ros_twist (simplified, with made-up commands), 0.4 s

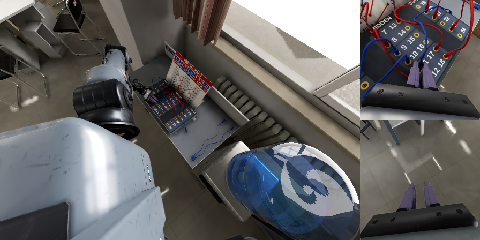R -278 33 820, -51 5 -86, -2 100 7, 24. L 126 584 880, 52 -41 -75, -61 -79 0, 10. Base. Head 74 69. Camera 175 54 1744, 10 35 -93, 96 -27 0

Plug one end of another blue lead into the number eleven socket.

right_twist: {linear: {x: 0.000, y: 0.000, z: 0.000}, angular: {x: 0.00, y: 0.00, z: 0.00}}
right_gripper: {position: 0.024}
left_twist: {linear: {x: -0.017, y: 0.014, z: 0.002}, angular: {x: 0.00, y: 0.00, z: 0.00}}
left_gripper: {position: 0.009}
cmd_vel: {linear: {x: 0.000, y: 0.000}, angular: {z: 0.000}}
head: {pan: 0.00, tilt: 0.00}
